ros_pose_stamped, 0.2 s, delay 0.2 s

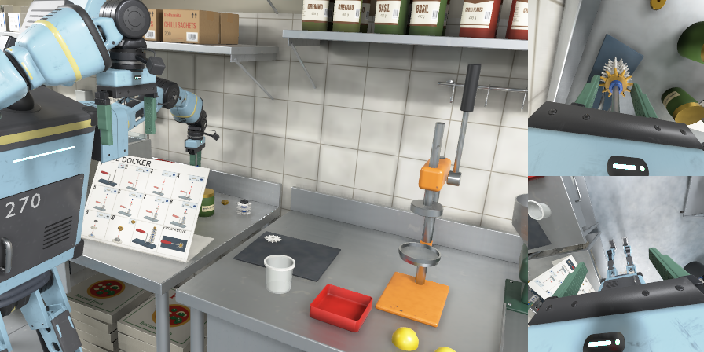R 429 -52 491, 0 0 -100, 0 -100 0, 110. L -19 848 136, -1 0 -100, 23 -97 0, 55. Base. Camera 1030 -730 684, -40 87 -29, 90 43 5
right_pose: {position: {x: 0.4287, y: -0.0520, z: 0.4906}, orientation: {x: -1.000, y: 0.000, z: 0.000, w: 0.001}}
right_gripper: {position: 0.1100}
left_pose: {position: {x: -0.0193, y: 0.8481, z: 0.1355}, orientation: {x: -0.993, y: -0.116, z: 0.003, w: 0.002}}
left_gripper: {position: 0.0555}
base: {forward: 0.0000, left: 0.0000, turn_left: 0.000}

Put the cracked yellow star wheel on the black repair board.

right_pose: {position: {x: 0.4287, y: -0.0521, z: 0.4907}, orientation: {x: -1.000, y: 0.000, z: 0.000, w: 0.001}}
left_pose: {position: {x: -0.0191, y: 0.8484, z: 0.1790}, orientation: {x: -0.994, y: -0.112, z: 0.003, w: 0.002}}
left_gripper: {position: 0.0455}
